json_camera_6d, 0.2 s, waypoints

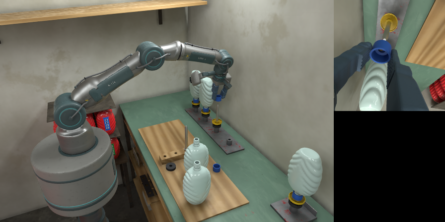R 266 -76 1396, -3 70 71, -96 18 -22, 34. Base. Camera 867, -5 -87 -49
{"arm": {"position": [0.266, -0.076, 1.396], "rotation": [0.279, 0.692, -0.666, -0.960, 0.176, -0.219], "gripper": 0.034}, "base": [0.000, 0.000, 0.000]}

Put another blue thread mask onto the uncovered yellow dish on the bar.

{"arm": {"position": [0.271, -0.017, 1.426], "rotation": [0.278, 0.692, -0.666, -0.960, 0.175, -0.219], "gripper": 0.000}, "base": [0.001, 0.001, 0.000]}
